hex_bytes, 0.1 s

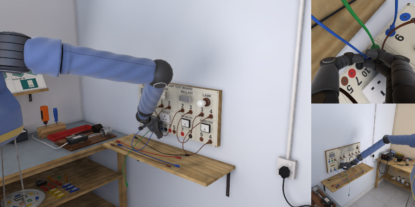R 20 649 1947, 38 56 74, -24 -71 66, 0, tips 0 -10 157, 15 15 159, -15 11 156. Base. Camera 1577, 0 24 97, 100 1 0

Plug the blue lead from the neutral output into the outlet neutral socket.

8377DD7D4800800800FF78007B880C80081B80D80081980D8057FE7FF
